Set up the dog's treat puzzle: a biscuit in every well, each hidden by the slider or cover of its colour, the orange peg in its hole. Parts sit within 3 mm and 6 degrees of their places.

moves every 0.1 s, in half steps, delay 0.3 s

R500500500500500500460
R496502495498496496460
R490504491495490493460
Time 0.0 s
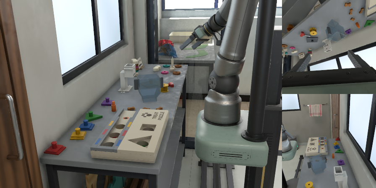C519 R555570619435566539439485422110e592493514

R483506485491482489460
R477508481489476483476
R474510479488474481500
R474508479490474481500
R475508478491472480500
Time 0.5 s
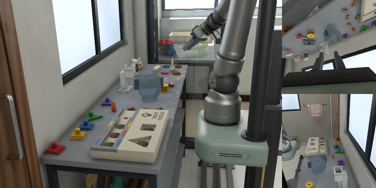C519 R551571616438575524449486415029e591493517

R475508478491472478500
R476508480491472478500
R476508480493472479500
R478508479495474478500
R479508481497472477500
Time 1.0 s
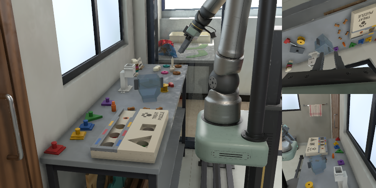C519 R545573610450586504468486406029e587491524

R480508483500472478500
R478508483500472478500
R478506483501472478500
R478506483501472478500
R480506483504472479500
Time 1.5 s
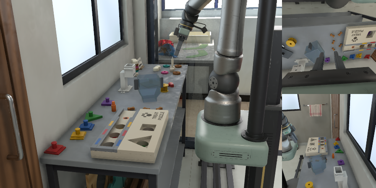C519 R539575605469595491491488401029e584491529

R480506484505472481500
R480506484507474480500
R479506487506472478500
R479506487509472479500
R478506490509472481500
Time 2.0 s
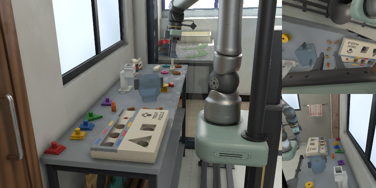C519 R533577601492599490515492402029e581491532

R479504487509472481500
R478504490512472482500
R478504490513472484500
R477504488513472484500
R478504490513472484500
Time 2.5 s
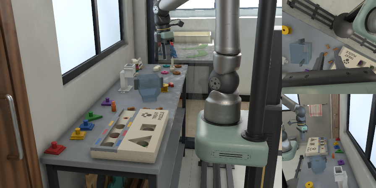C519 R527578598513599500540495408029e578491534

R478504490515472483500
R477504492515472485500
R477504492516472487500
R482502493513476490500
R484502494510484493500
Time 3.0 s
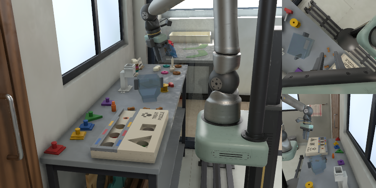C519 R521579595525595518563498422029e575491535

R490500498507490495500
hold
R500500500
hold
hold
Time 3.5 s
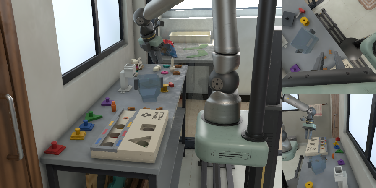C519 R518580594528591530573500432029e574491535

R500504500
R500512500e500512500
R500524500e502526499
R500534500e502536499
R500542500e500540500
R500552500e496542502
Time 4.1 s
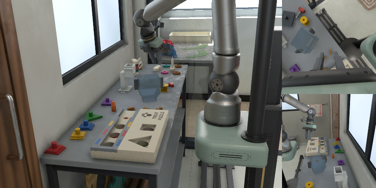C519 R518584594528591530573500431029e574494535

R500550500e496542502
R500544500e500542500
R500540500e502542499
R500540500e502542499
R500540500e502542499
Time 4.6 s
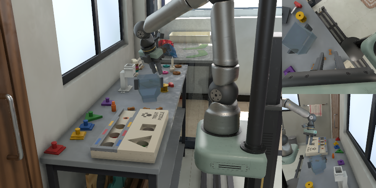C519 R518597594528591530573500431029e573505536

R500540500e500542500
R500542500e500542500
R500542500e500542500
R500544500e500542500
R500542500e500542500
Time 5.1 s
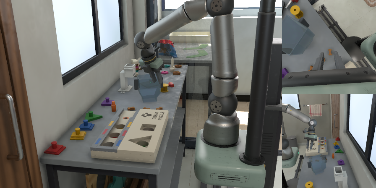C519 R518607594528591530573500431029e573517536

R500540500e502542499
R500540500e502542499
R500542500e500542500
R500540500e502542499
R500532500e503542497
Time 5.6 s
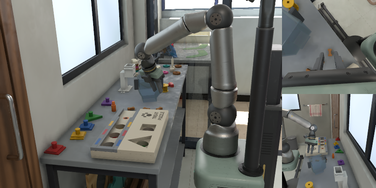C519 R518619594528591530573500431029e573529536

R500522500e505532496
R500510500
hold
hold
hold
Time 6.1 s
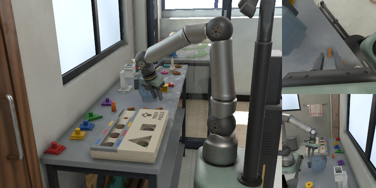C519 R518626594528591530573500431029e574538535

hold
R504520505500502500500
R509538507498504501500
R509548507498504501500
R506548504
R503538501500502500500
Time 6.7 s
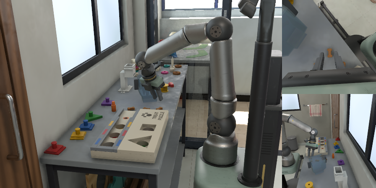C519 R518629594528591529572500431029e573537536

R500526500
R500514500
hold
hold
R500500500500500500487
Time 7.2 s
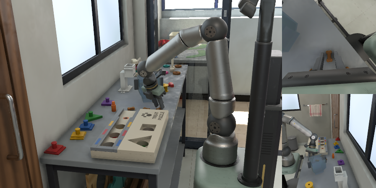C519 R520639595529592528571500429029e569538540

hold
hold
hold
hold
R500500500500500500497
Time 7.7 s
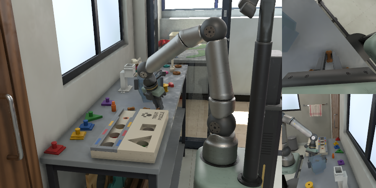C519 R520639595529592528571500429018e569538540

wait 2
R498476501
R496448495500498500500
R489432479500490500500
R478430459500480500500
R469446442500472500500
R462470431500466500500
R461488428500464500500
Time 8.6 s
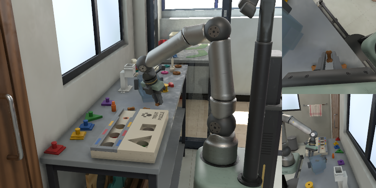C519 R518628592527592530574500433018e576537534

R462496425500464500500
R460500426500466500500
R460502426500466500500
R461502428500464500500
R460500426498464501500
